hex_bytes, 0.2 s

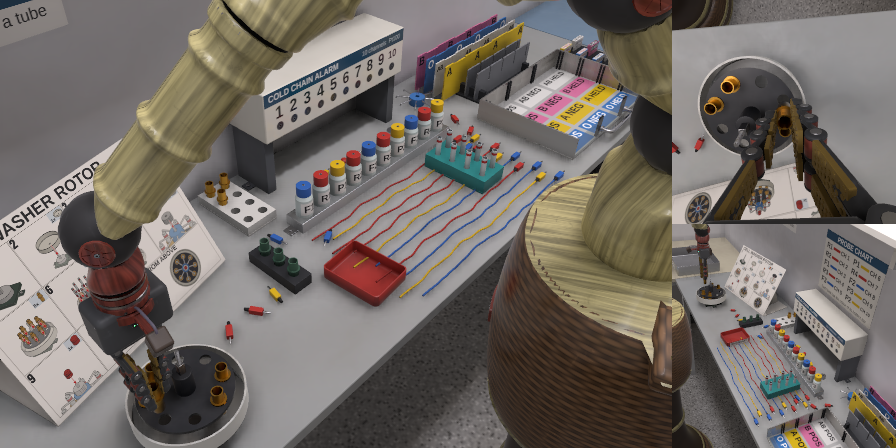R -248 715 500, 0 100 0, -71 0 -70, 15. Base. Camera 871, 0 65 76, 100 0 0

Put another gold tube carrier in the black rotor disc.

8047FA7FB800800800EFE800800800
